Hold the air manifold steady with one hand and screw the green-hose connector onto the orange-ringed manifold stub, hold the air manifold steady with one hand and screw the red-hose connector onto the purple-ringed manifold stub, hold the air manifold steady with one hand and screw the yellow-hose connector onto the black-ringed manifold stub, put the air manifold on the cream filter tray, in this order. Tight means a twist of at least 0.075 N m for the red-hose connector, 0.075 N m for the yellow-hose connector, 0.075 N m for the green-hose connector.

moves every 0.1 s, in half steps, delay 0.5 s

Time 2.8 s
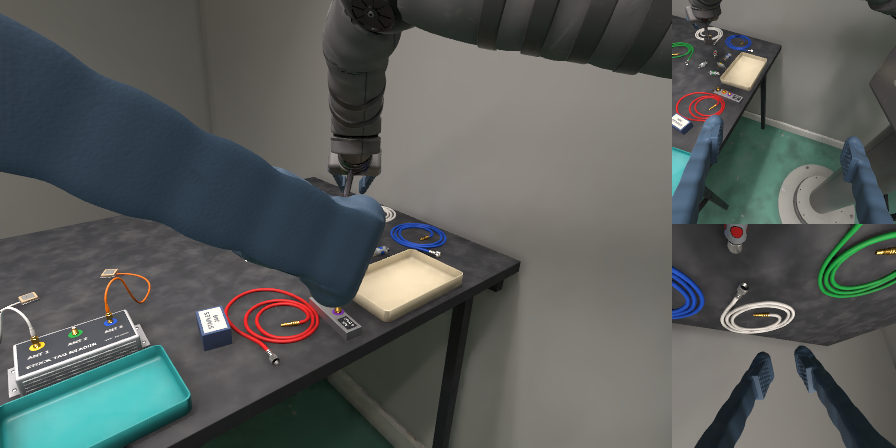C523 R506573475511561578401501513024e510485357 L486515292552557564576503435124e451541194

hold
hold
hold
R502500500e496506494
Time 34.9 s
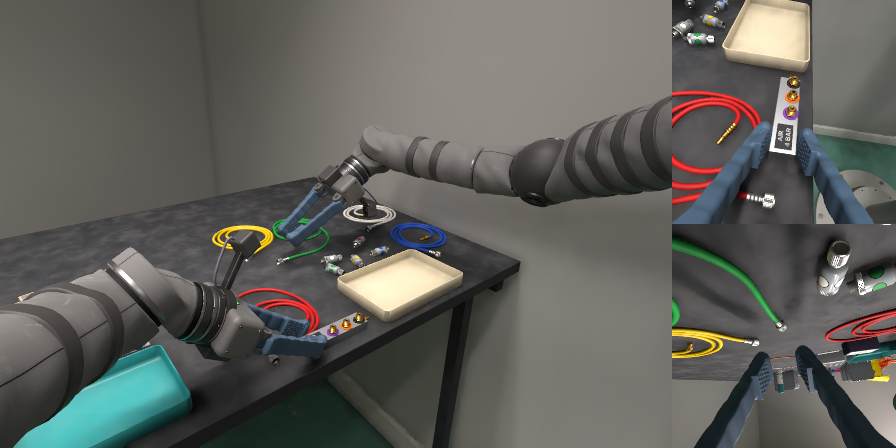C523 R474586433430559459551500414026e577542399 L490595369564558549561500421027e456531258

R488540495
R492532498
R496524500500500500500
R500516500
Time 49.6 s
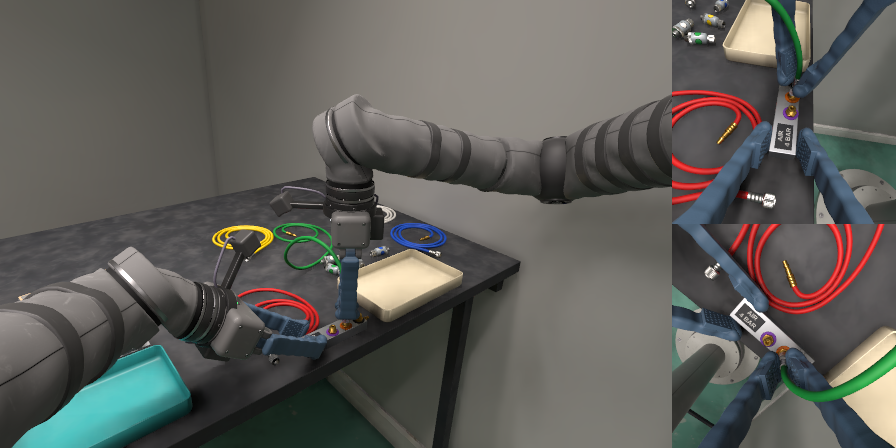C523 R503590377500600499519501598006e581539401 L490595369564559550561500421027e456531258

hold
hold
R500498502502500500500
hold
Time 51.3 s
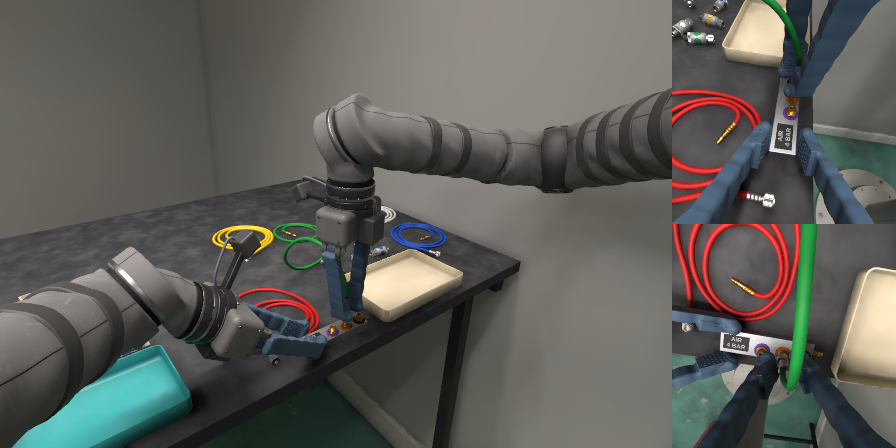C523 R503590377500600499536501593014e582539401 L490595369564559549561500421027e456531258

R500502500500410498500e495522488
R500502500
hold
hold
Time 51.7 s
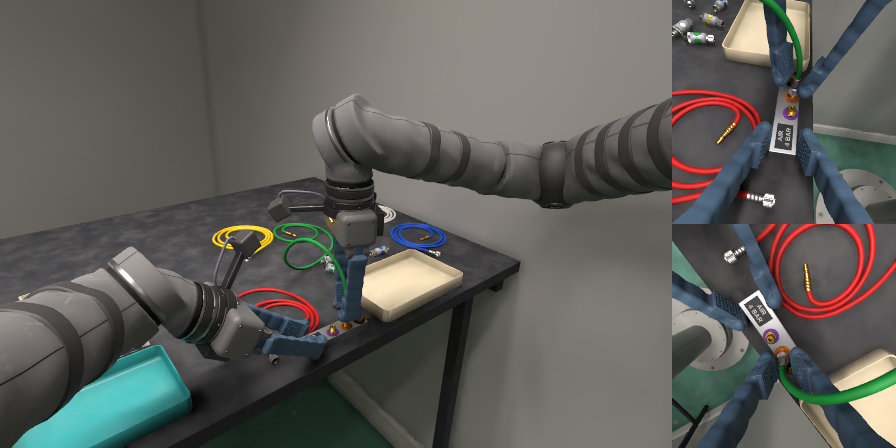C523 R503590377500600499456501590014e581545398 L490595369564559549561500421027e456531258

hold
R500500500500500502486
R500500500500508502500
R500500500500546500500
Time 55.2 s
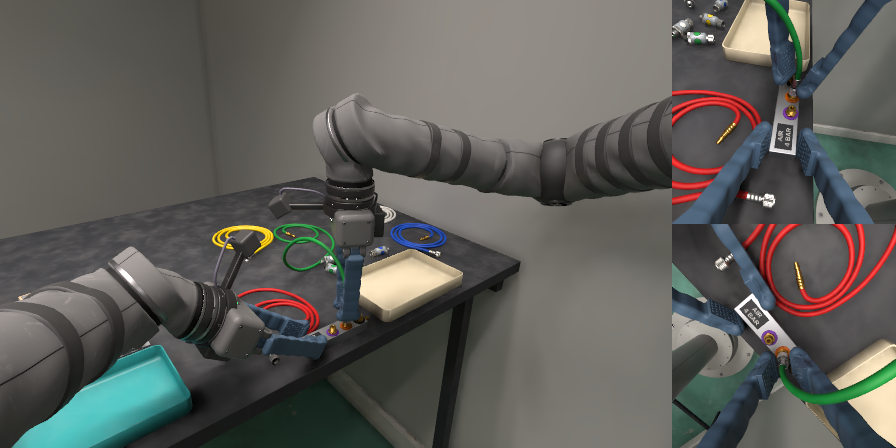C523 R503590377500600499465501594014e581543399 L490595369564559549561500421027e456531258

hold
hold
R500500500500500500486
R500500500500508500500
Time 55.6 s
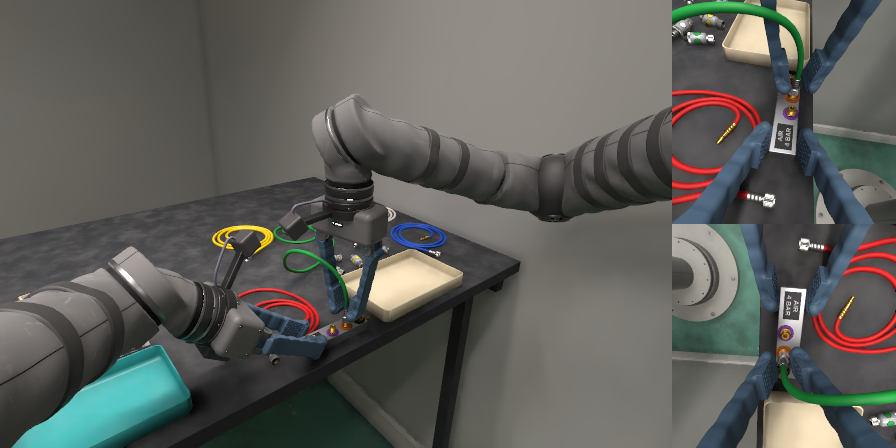C523 R503590377501600500419501558014e580547397 L490595369564559549561500421027e456531258

R500500500500546500500
R500500500502590502500e505478512
R500500500502622502500e505472516 L500500500
R500500500500632502500e505472516
R500500500498636502500e503470516
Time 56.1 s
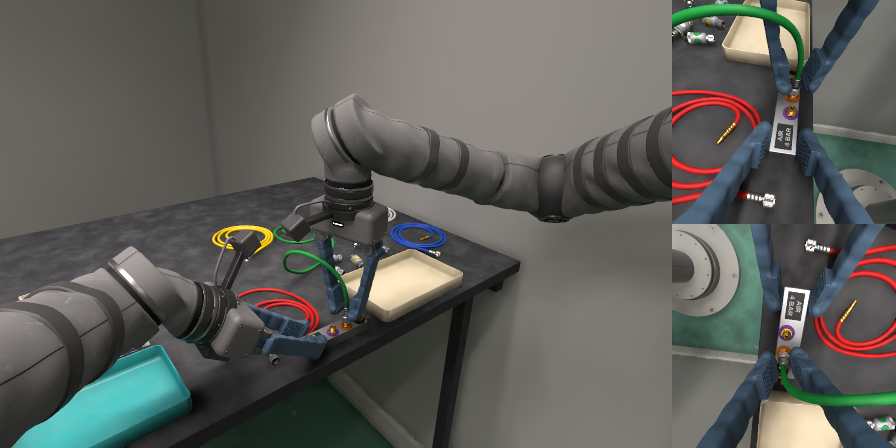C523 R503590377501600500419501559014e580547397 L490595369564559549561500421027e456531258

R500500502500636502500e503470514
R500500500500636500500e503472514
R500498500500636500500e503472512
R500498502500636502500e503474512
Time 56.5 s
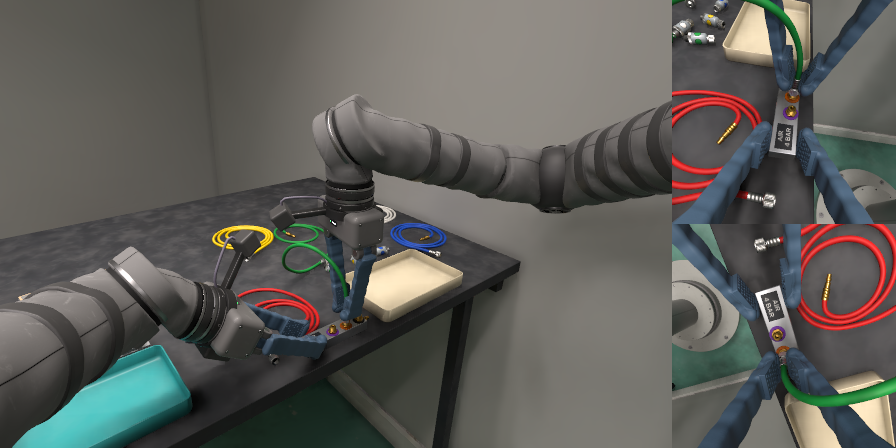C523 R503590377500600500468500595006e581543399 L490595369564559549561500421027e456531258

R500498502500628502500e503476510
R500500502500590500500
R500500502500546500500
hold
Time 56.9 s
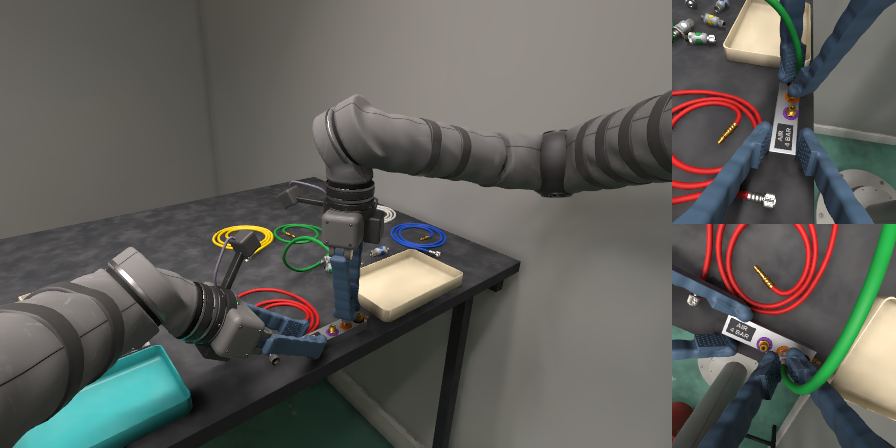C523 R503590377500600500548500588006e581538402 L490595369564559550561500421027e456531258

hold
hold
R500498502500498500510
R500498502500490500508
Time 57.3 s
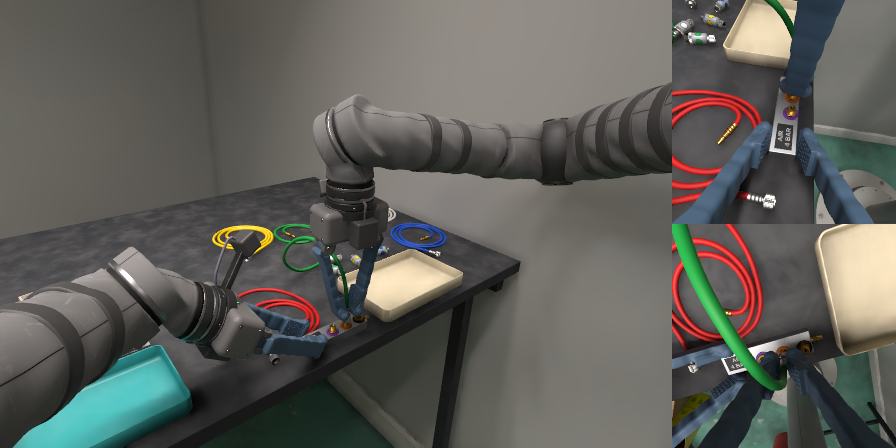C523 R503590377500600499589500546006e581535403 L490595370564559550561500421027e456531258

R500498502500452500500
R500498502500410500500
R500500500500378500500e499524490
R500500498500366500500e499530486
R500502498500364500500e497532486
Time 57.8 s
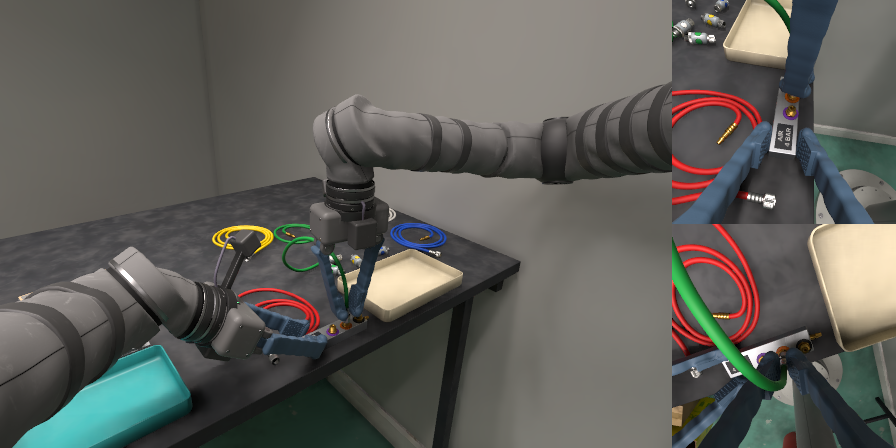C523 R503590377500600499589501546006e582535403 L490595370564559550561500421027e456531258

R500500500502364498500e497530486
R500500500502364498500e495530486
R500500500502364498500e495530484
R500502500500364498500e495530484
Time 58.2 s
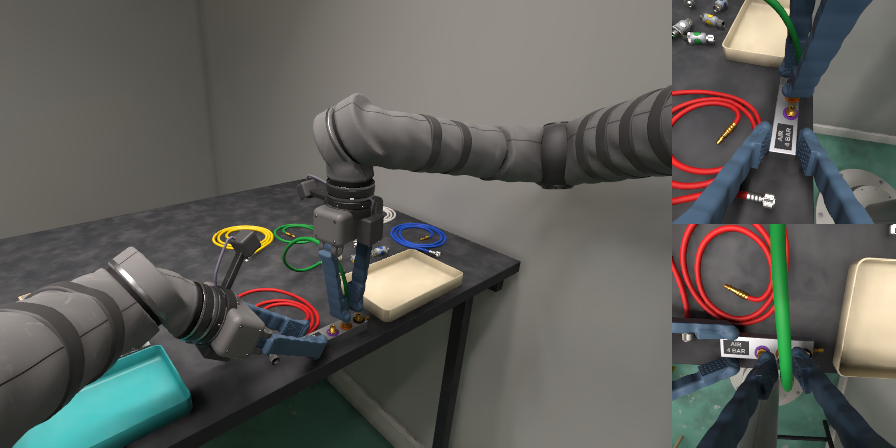C523 R503590377500600499546501589014e582538402 L490595369564559549561500421027e456531258

R500502500500372500500e497530482
R500500500500410500500e499522488
R500500500500454500500
hold
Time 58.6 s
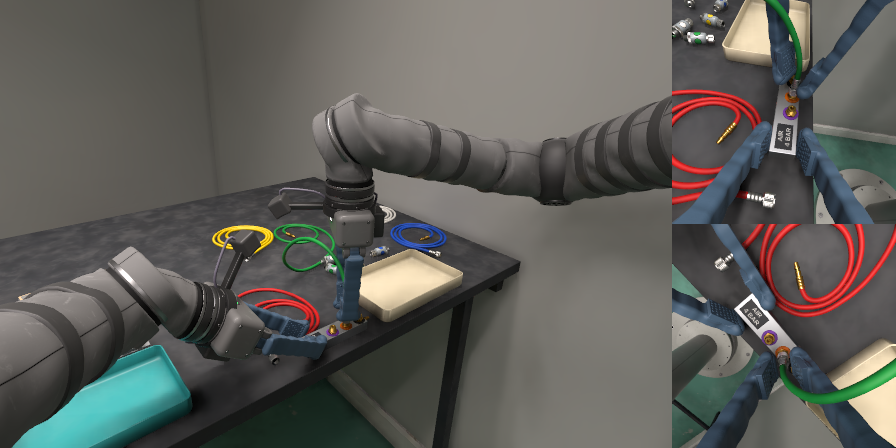C523 R503590377500600500466500594014e581543399 L490595369564559549561500421027e456531258

hold
hold
R500500500500502500486
R500500500500508500500
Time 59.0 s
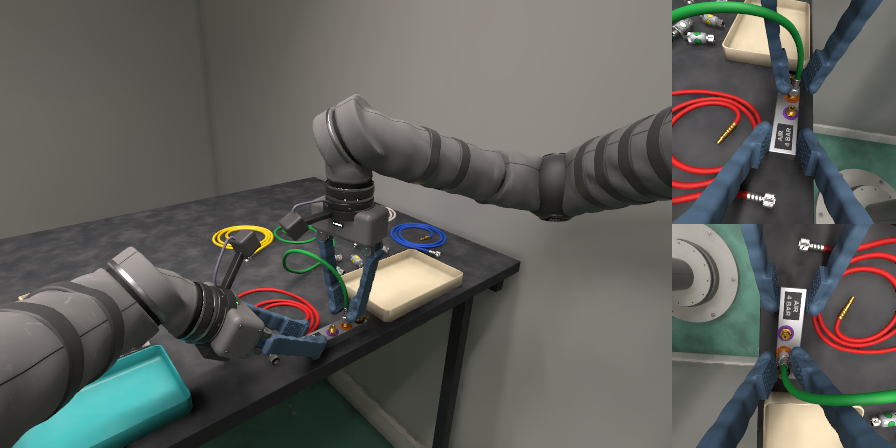C523 R503590377500600500419500558014e580547397 L490595369564559549561500421027e456531258

R500500500500546500500
R500500500500590500500e503478512
R500498500500622500500e503472516
R500498500500632500500e505470516
R500498500500634500500e503468516
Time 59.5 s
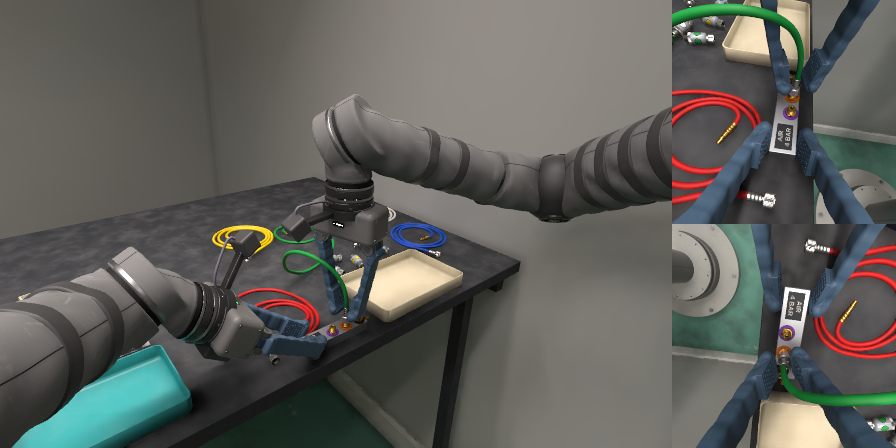C523 R503590377501600500419501559014e580547397 L490595369564559549561500421027e456531258

R500500500500636502500e505470516
R500500500500636502500e505472514
R500498502500636502500e503472512
R500498502500636500500e501474512
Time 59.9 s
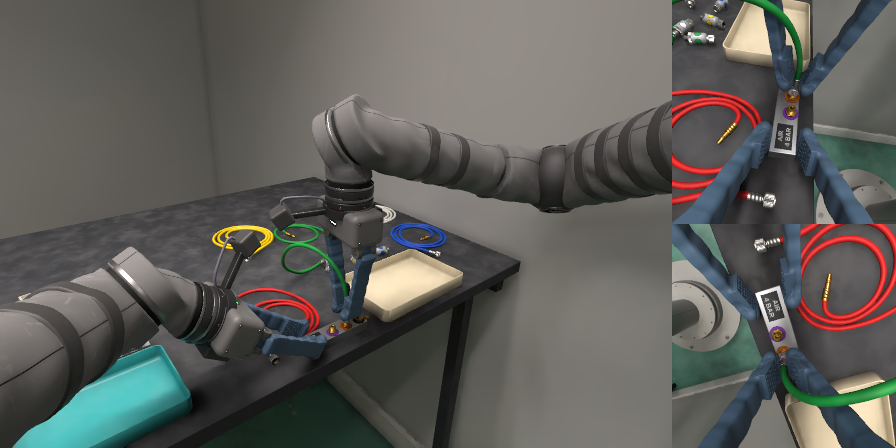C523 R503590377501600499468501595006e581543399 L490595369564559549561500421027e456531258

R500498502500628500500e501476510
R500498502500590500500
R500498502500546500500
hold
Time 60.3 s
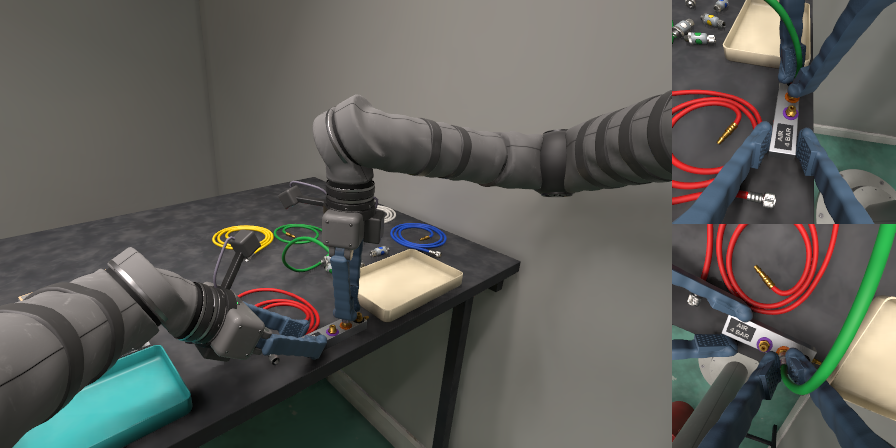C523 R503590377500600499548501588006e582538402 L490595369564559549561500421027e456531258

hold
hold
R500500502502500500510
R500500502502492500508
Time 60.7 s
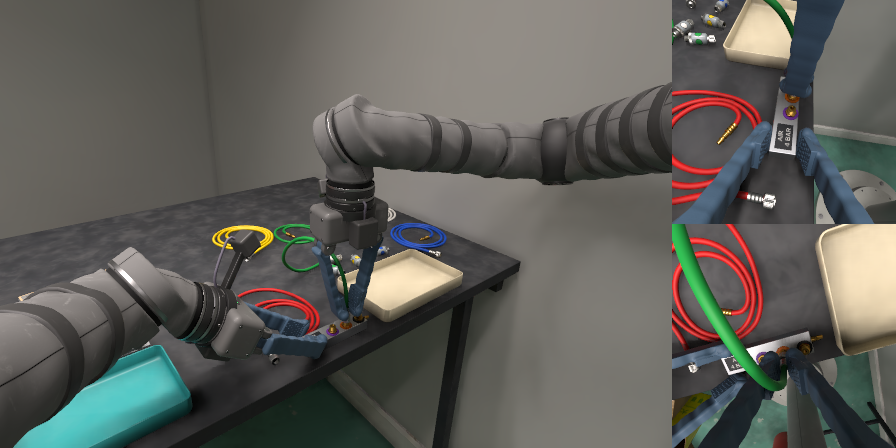C523 R503590377500600499589501546006e582534403 L490595370564558550561500421027e456531258

R500498502500452500500
R502498500500408500500
R500500498500378498500e499524490
R500502498500368498500e497530486
R500502500500364498500e497532486
R500500500500364500500e499530486
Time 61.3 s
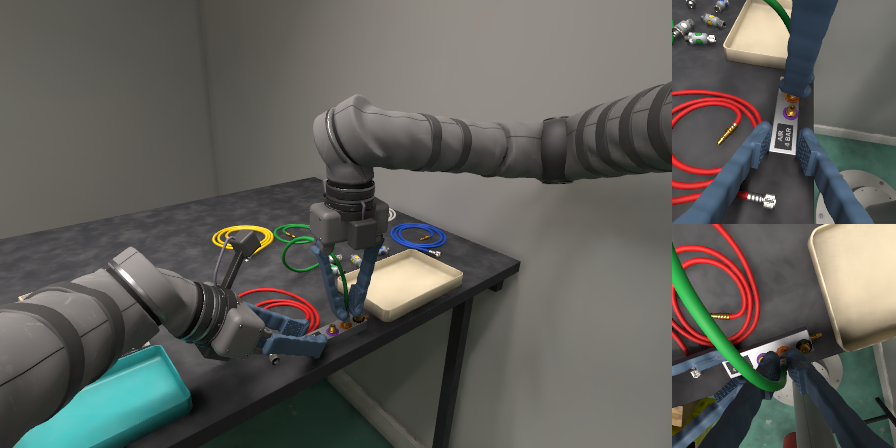C523 R502590377500600500588500547011e582535403 L490595369564559550561500421027e456531258

R500500500500364500500e497528486
R500500500500364500500e497530484
R500502500502364498500e495530484
R500500500502372498500e495530482
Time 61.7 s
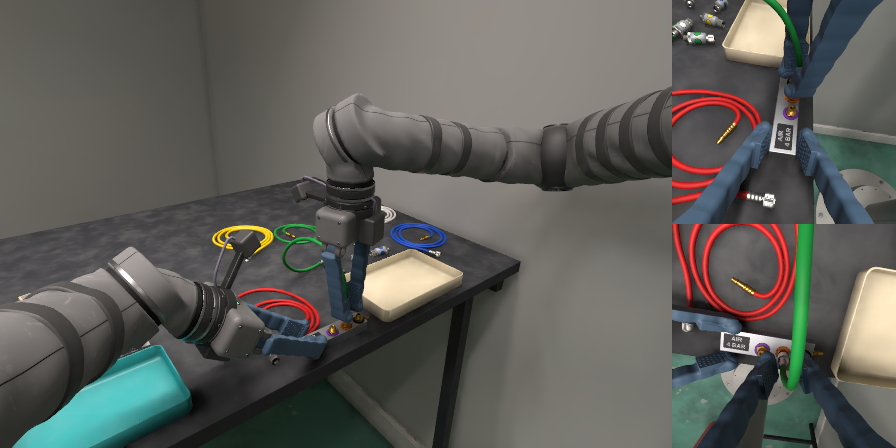C523 R503590377500600499536500593014e581539401 L490595369564559549561500421027e456531258

R500500500502410498500
R500500500500454500500
hold
hold
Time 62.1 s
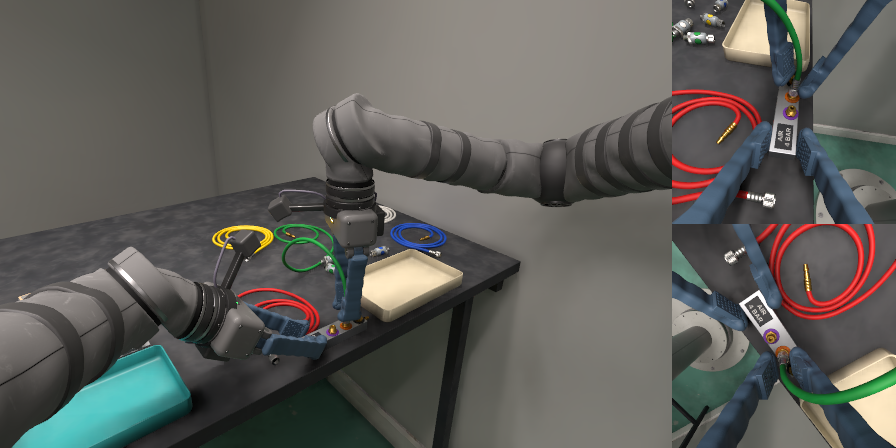C523 R503590377500600499456501590014e581544399 L490595369564559549561500421027e456531258

hold
R500500500500502500486
R500500500500508500500
R500500500500546500500
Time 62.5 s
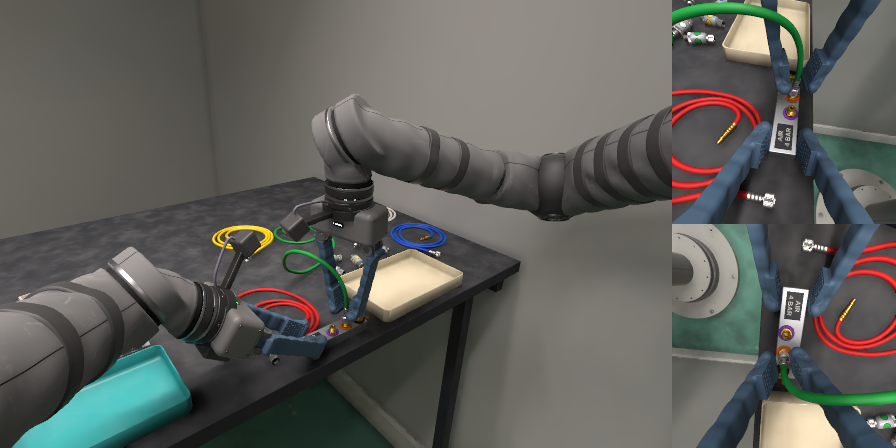C523 R503590377501600500418501558014e580547397 L490595369564559549561500421027e456531258

R500500500500590500500e501476514
R500500500500622500500e503470516
R500500500500632500500e503470516
R500498500500636500500e503470516
R500498500500636500500e503470514
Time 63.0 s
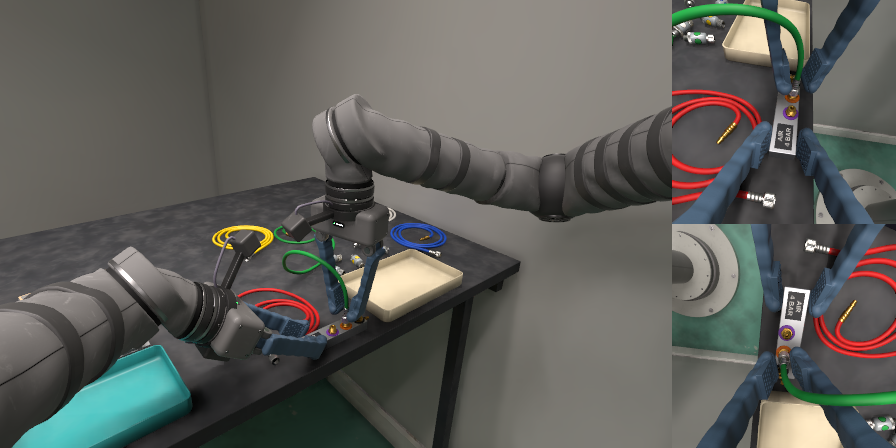C523 R503590377500600500420501560009e580546397 L490595369564559549561500421027e456531258

R500498500500636502500e503472514
R500498502500636502500e503472512
R500500502500636502500e503474512
R500500502500628500500e501476510
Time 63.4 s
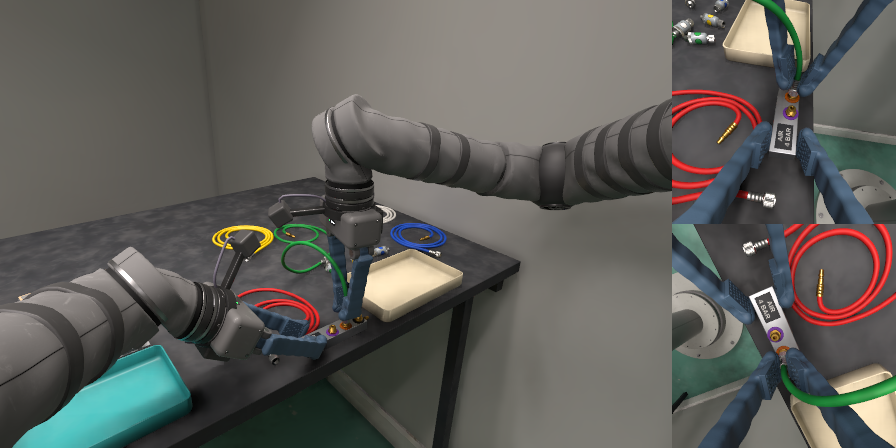C523 R503590377501600499478501598006e581541400 L490595369564559549561500421027e456531258

R500498502500590500500
hold
R500498502502514500500
hold
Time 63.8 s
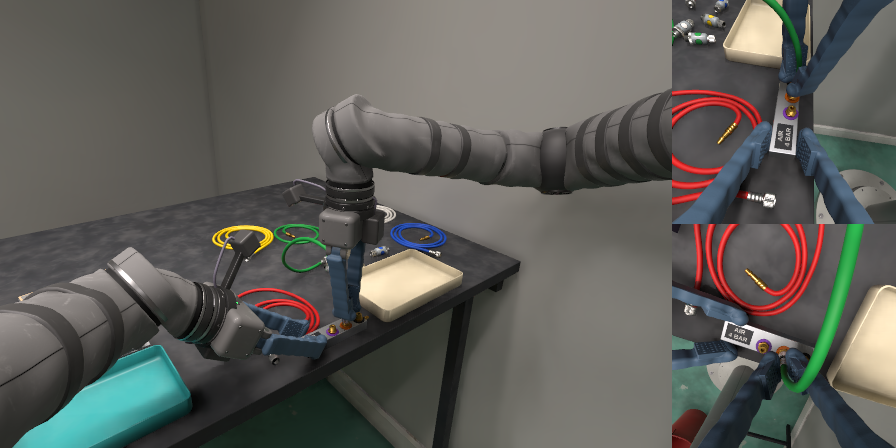C523 R503590377500600499557501582006e582536402 L490595370564559550561500421027e456531258

hold
hold
R500500502500498500510
R500500500500490500508
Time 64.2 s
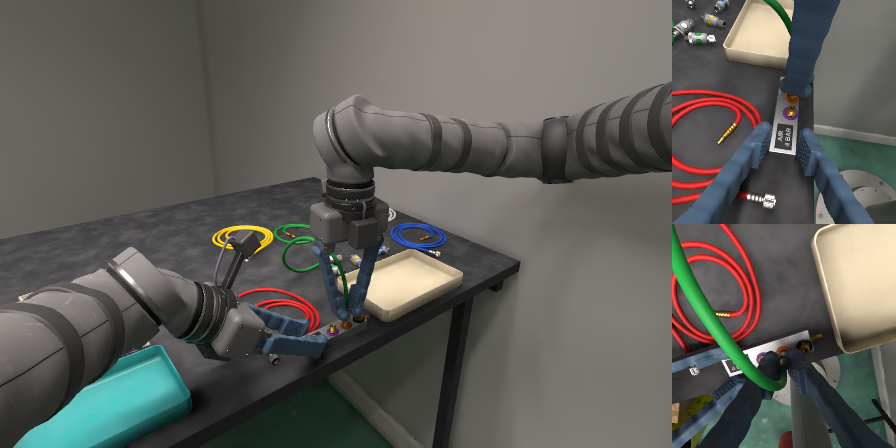C523 R503590377500600499589501545006e582534403 L490595370564559550561500421027e456531258

R500500500500452500500
R500498500500408500500
R500500500500378500500e499524490
R500500500500366498500e497530488
R502502500500364498500e497532486
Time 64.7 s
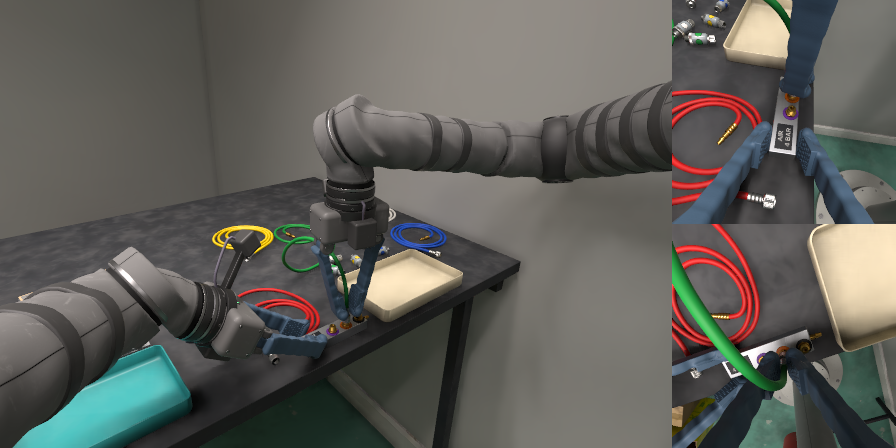C523 R503590377500600499589501545006e582534403 L490595370564559550561500421027e456531258

R500500500500364498500e497530486
R500500500500364500500e497528486
R500500500500366500500e497530484
R500500500502364500500e495530484
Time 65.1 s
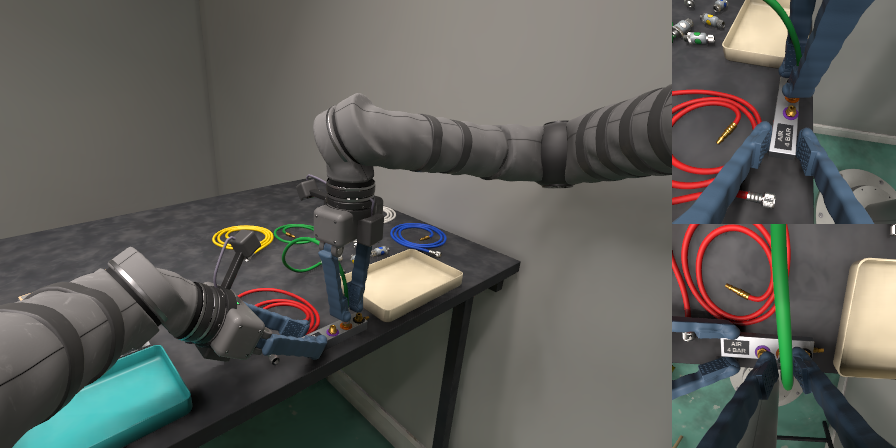C523 R503590377500600499545501589014e582537402 L490595369564559549561500421027e456531258

R500500500502372500500e495530482
R500502500502410500500
R500500500500454500500
hold
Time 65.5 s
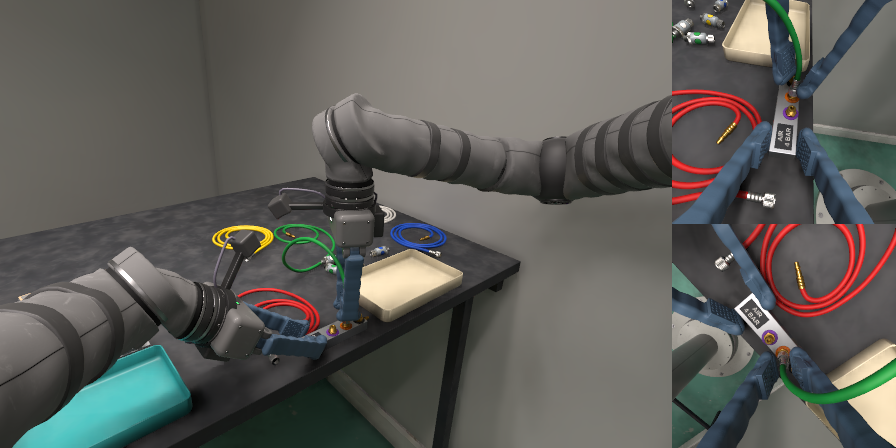C523 R503590377500600499466501594014e581543399 L490595369564559549561500421027e456531258

hold
hold
R500500500502502500486
R500500500500510500500
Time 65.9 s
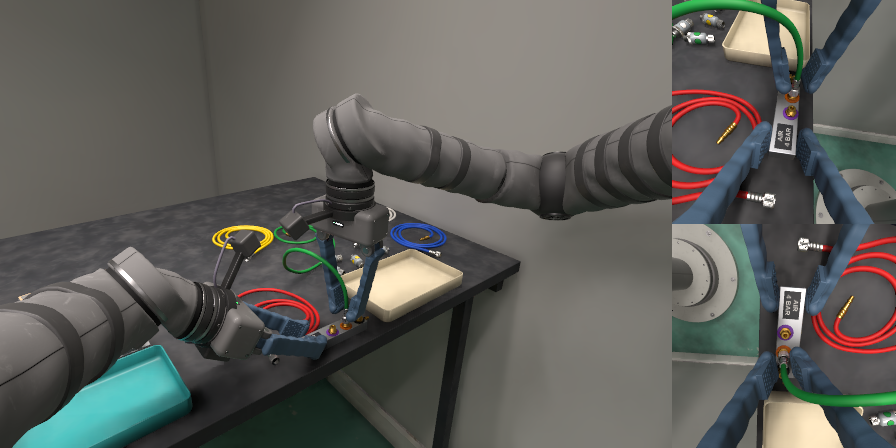C523 R503590377500600500419500558014e581547397 L490595369564559549561500421027e456531258

R500500500500546500500
R500500500500590500500e501478512
R500500500500620500500e501472516
R500500500500632500500e503472516
R500500500500636500500e503470516
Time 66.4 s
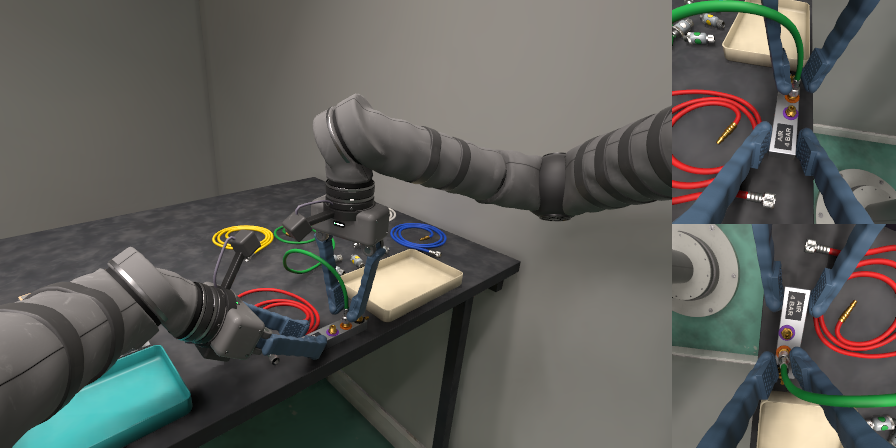C523 R503590377500600500419500559014e581546397 L490595369564559549561500421027e456531258

R500500500500636502500e503470514
R500500500500636502500e503472514
R500500500500636502500e503474512
R500500502500636500500e503474512
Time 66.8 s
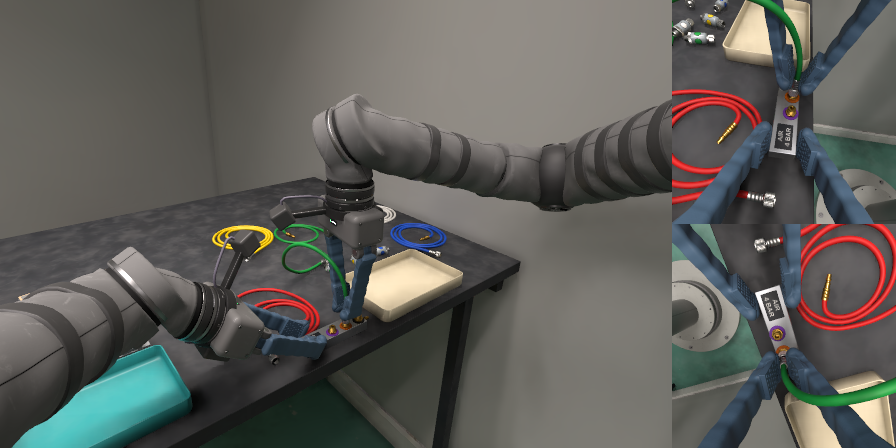C523 R503590377500600500468500595006e581542400 L490595369564559549561500421027e456531258

R500500502500628502500e501476510
R500500502500590500500e502484506
R500500502500546500500
hold
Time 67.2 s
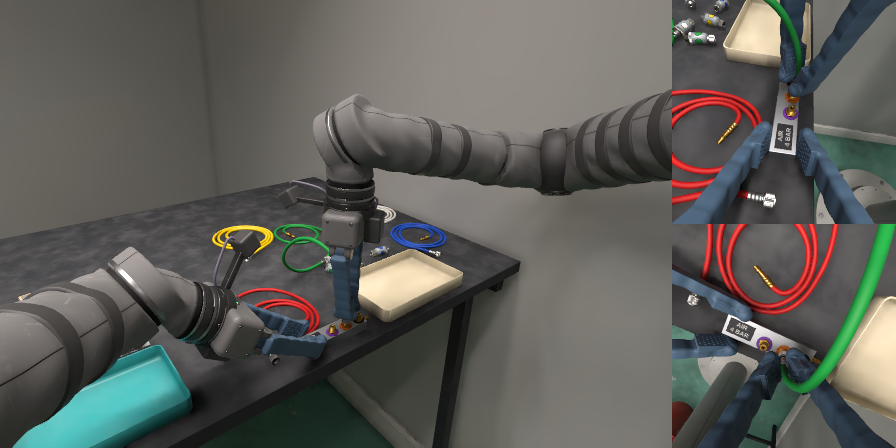C523 R503590377500600500548500588006e581537402 L490595369564559550561500421027e456531258

hold
hold
R500500502500498500510
R500500502500490500508
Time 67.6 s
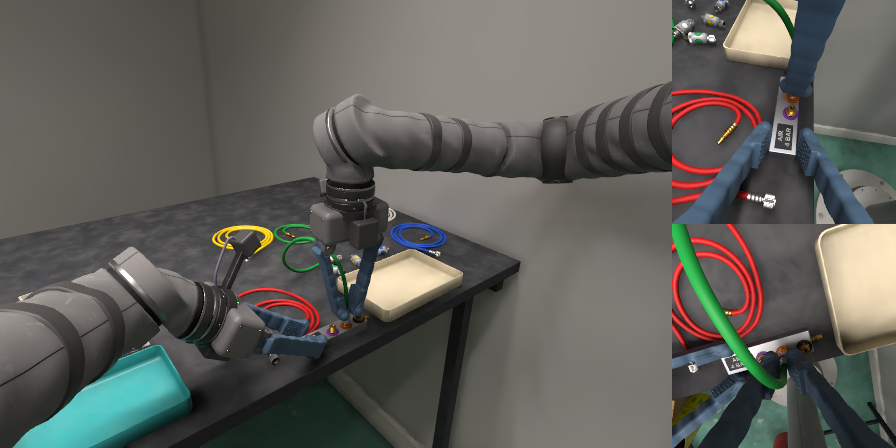C523 R503590377500600499589500546006e581534403 L490595370564559550561500421027e456531258

R500500502500452500500
R500500500500410500500
R500500498500378500500e501524490
R500500500500368500500e499528488
R502500500500364500500e499530486
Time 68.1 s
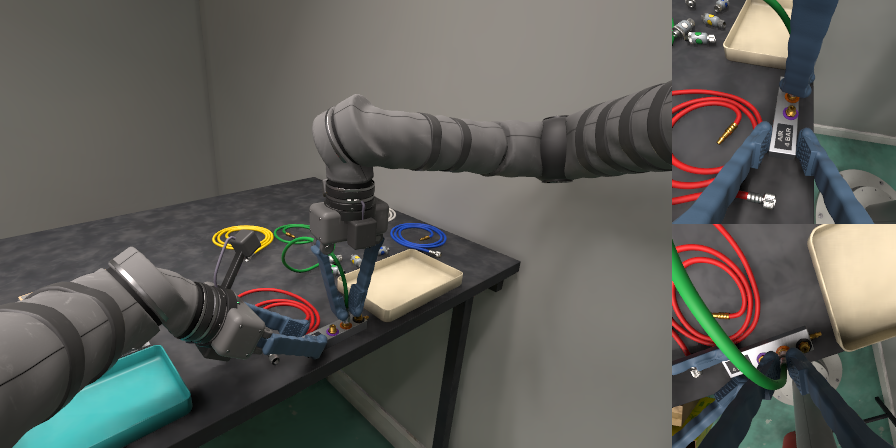C523 R503590377500600499589500546007e581534403 L490595370564559549561500421027e456531258

R500500500500364500500e497528486
R500500498500364498500e495528486
R500502500502364498500e495530484
R500500500502364500500e495530484
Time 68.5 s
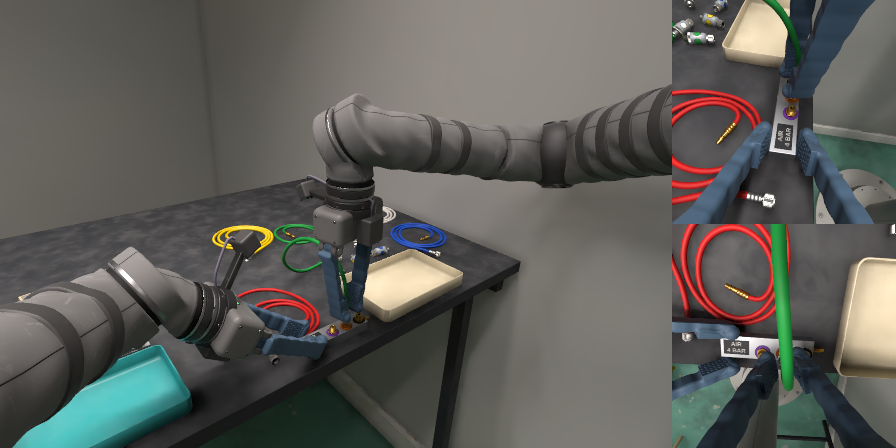C523 R503590377500600499546501589014e582537402 L490595369564559549561500421027e456531258

R500500500500372500500e495530484
R500500500500410500500
hold
hold
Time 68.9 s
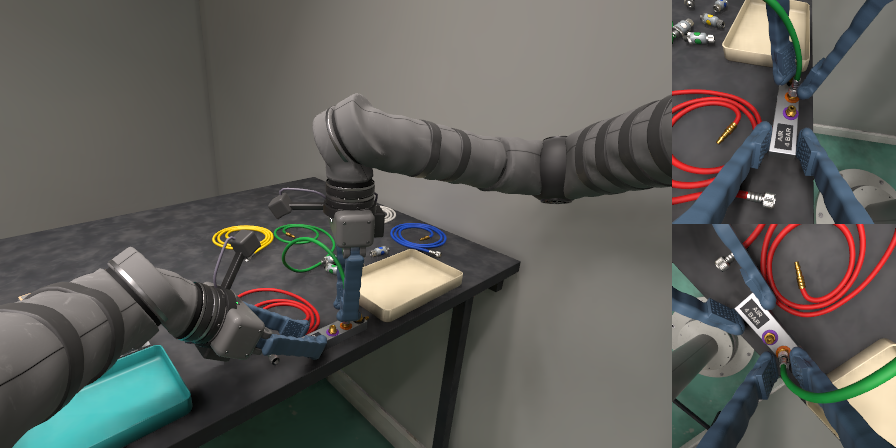C523 R503590377501600499466501594014e581542400 L490595369564559549561500421027e456531258

hold
hold
R500500500500500500486
R500500500500508500500
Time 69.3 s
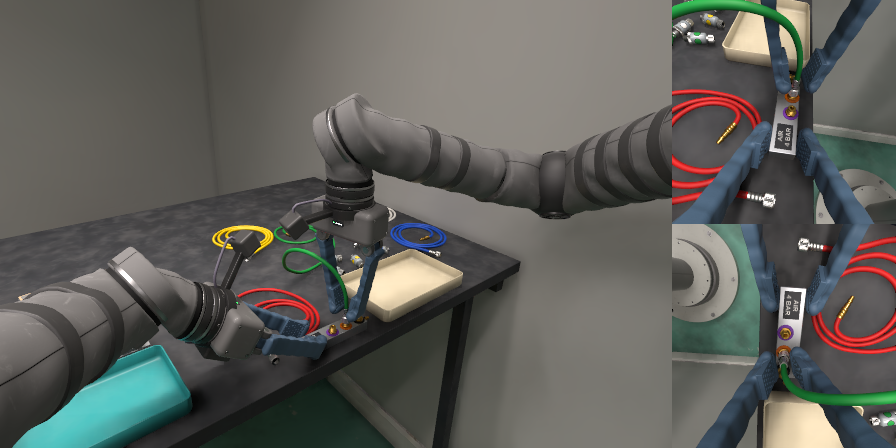C523 R503590377500600499419501558014e581546397 L490595369564559549561500421027e456531258

R500500500500546500500
R500500500500590500500e501478512
R500500500500622500500e503472516
R500500500500632500500e503472516
R500500500500636500500e503470516
R500500500500636500500e503470514
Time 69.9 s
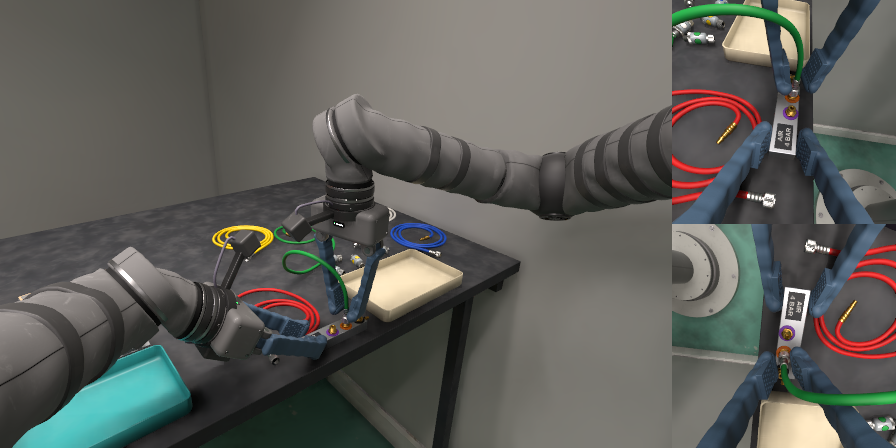C523 R503590377500600500420500560014e581546398 L490595369564559549561500421027e456531258

R500500500500636502500e503472514
R500498502500636502500e503474512
R500498502500636502500e503474512
R500498502500628500500e501476510
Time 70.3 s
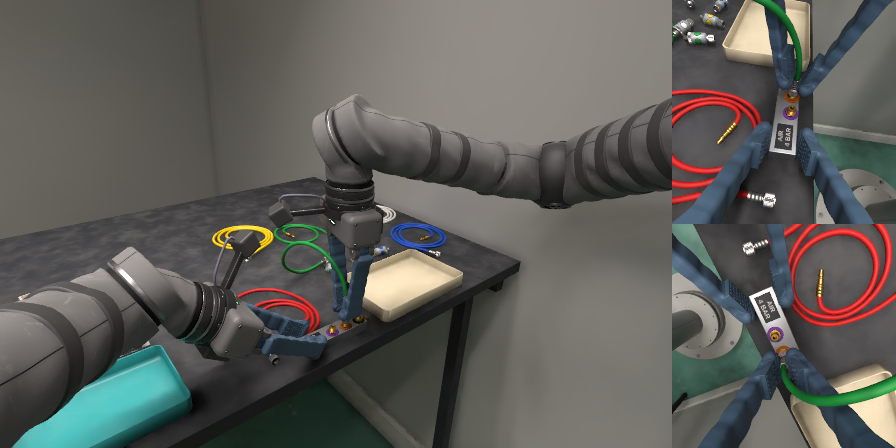C523 R503590377500600500478500598006e581541400 L490595369564559549561500421027e456531258

R500498502500590500500
hold
hold
hold
